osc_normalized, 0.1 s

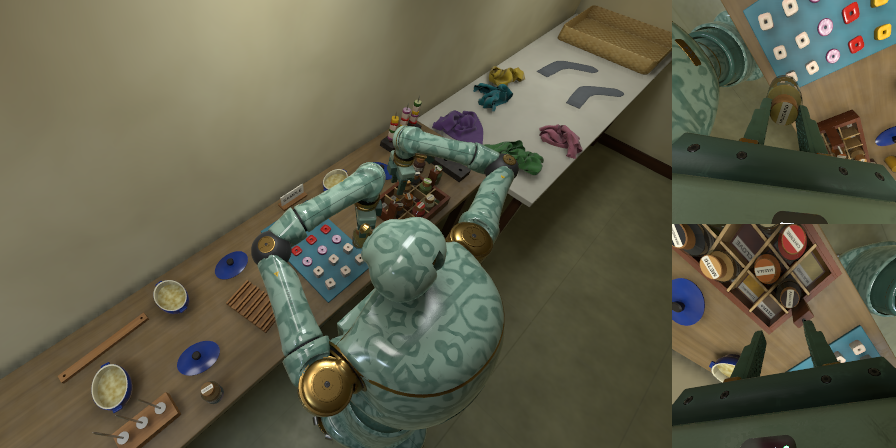R 398 -395 1045, 0 -1 -100, -87 48 0, 48. L 324 -136 1114, 0 0 -100, 77 -64 0, 32. Base. Camera -38 332 1958, 41 -41 -82, -68 -73 2

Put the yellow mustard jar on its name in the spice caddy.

[0.000, 0.000, 0.000, 0.000, 0.000, 0.000, 0.13, 0.000, 0.000, 0.000, 0.000, 0.000, 0.000, 1.00, 0.000, -0.042, 0.000]
